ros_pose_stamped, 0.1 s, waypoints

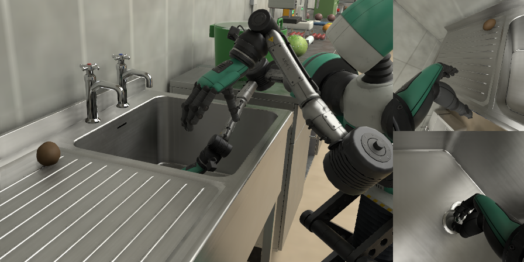R 437 -390 643, -1 1 -100, 88 -47 -1, 13, tips 15 31 124, 22 60 126, 4 59 125, -12 53 122, -28 55 109. L 531 -14 1066, 0 0 -100, -100 0 0, 96, tips 15 12 123, 21 -106 124, 4 -106 125, -13 -107 122, -28 -104 102. Camera 896 772 1373, -36 -86 -36, -93 38 3
right_pose: {position: {x: 0.4371, y: -0.3899, z: 0.6434}, orientation: {x: -0.858, y: -0.514, z: 0.000, w: 0.005}}
right_gripper: {position: 0.0132}
right_thumb: {thumb_x: 0.0150, thumb_y: 0.0313, thumb_z: 0.1241}
right_index: {index_x: 0.0217, index_y: 0.0600, index_z: 0.1258}
right_middle: {middle_x: 0.0038, middle_y: 0.0590, middle_z: 0.1253}
right_ring: {ring_x: -0.0124, ring_y: 0.0530, ring_z: 0.1218}
right_little: {little_x: -0.0281, little_y: 0.0550, little_z: 0.1091}
left_pose: {position: {x: 0.5312, y: -0.0136, z: 1.0659}, orientation: {x: 0.707, y: -0.707, z: 0.001, w: 0.001}}
left_gripper: {position: 0.0960}
left_thumb: {thumb_x: 0.0151, thumb_y: 0.0120, thumb_z: 0.1231}
left_index: {index_x: 0.0211, index_y: -0.1057, index_z: 0.1242}
left_middle: {middle_x: 0.0040, middle_y: -0.1062, middle_z: 0.1253}
left_ring: {ring_x: -0.0125, ring_y: -0.1069, ring_z: 0.1216}
left_little: {little_x: -0.0281, little_y: -0.1044, little_z: 0.1022}

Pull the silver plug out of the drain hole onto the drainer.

right_pose: {position: {x: 0.4372, y: -0.3901, z: 0.6719}, orientation: {x: -0.858, y: -0.514, z: -0.001, w: 0.000}}
right_gripper: {position: 0.0008}
right_thumb: {thumb_x: 0.0158, thumb_y: 0.0396, thumb_z: 0.1218}
right_index: {index_x: 0.0211, index_y: 0.0540, index_z: 0.1239}
right_middle: {middle_x: 0.0039, middle_y: 0.0567, middle_z: 0.1243}
right_ring: {ring_x: -0.0124, ring_y: 0.0529, ring_z: 0.1218}
right_little: {little_x: -0.0280, little_y: 0.0549, little_z: 0.1091}
left_pose: {position: {x: 0.5306, y: -0.0130, z: 1.0670}, orientation: {x: 0.707, y: -0.707, z: 0.000, w: 0.000}}
